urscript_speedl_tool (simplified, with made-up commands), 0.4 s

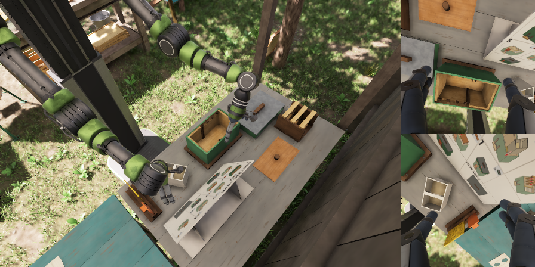R -184 844 303, 7 100 -4, 20 -5 -98, 115, tips 0 -67 146, 12 65 147, -12 65 147. L 104 843 560, 2 100 -2, -60 0 -80, 126, tips 0 75 145, 12 -74 147, -12 -74 147. Base. Camera 1090, -5 84 54, 100 6 0

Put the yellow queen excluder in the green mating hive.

right: speedl(in_tool([-0.115, -0.046, 0.039, -0.08, 0.15, 0.61]), a=5)
right: rq_move(93)
right: set_thumb([0.000, 0.036, -0.001])
right: set_index([0.000, -0.037, -0.001])
right: set_middle([0.000, -0.037, -0.001])
left: speedl(in_tool([0.001, -0.001, -0.001, 0.00, 0.00, 0.00]), a=5)
left: rq_move(0)
left: set_thumb([0.000, 0.000, 0.000])
left: set_index([0.000, 0.000, 0.000])
left: set_middle([0.000, 0.000, 0.000])
set_base([0.000, 0.000, 0.000])
